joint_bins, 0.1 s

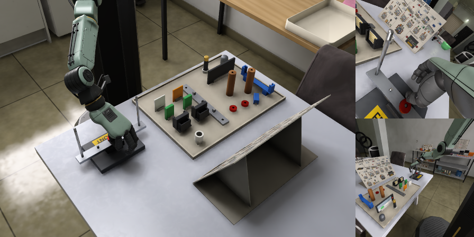R joints 0 21 54 35 -56 -67, 637 110 833, -1 0 -100, 62 79 0, 41, tips 25 31 148, 31 91 150, 8 91 150, -14 49 79. Torso joints 840. Base. Camera 1455 263 1778, -70 3 -71, 4 100 1

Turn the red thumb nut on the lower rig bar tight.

130 126 131 128 126 127 100 126 127 128 128 128 128 128 128 128 128 128 128 128 128 128 128
